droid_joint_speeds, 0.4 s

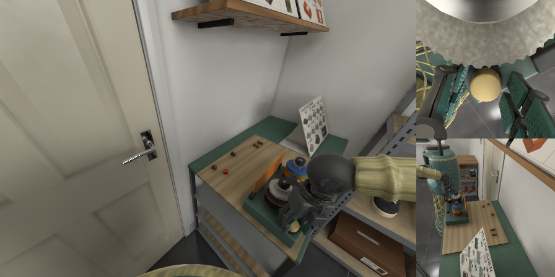R joints 130 37 62 139 -69 -66 62, 449 -64 97, 0 1 -100, 47 -88 0, 50. Torso joints 493. Camera 125 47 561, 70 45 -56, 54 -84 0

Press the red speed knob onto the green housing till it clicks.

[0.16, 0.06, 0.20, -0.11, 0.34, -0.21, -0.15, 0.56, -0.002]
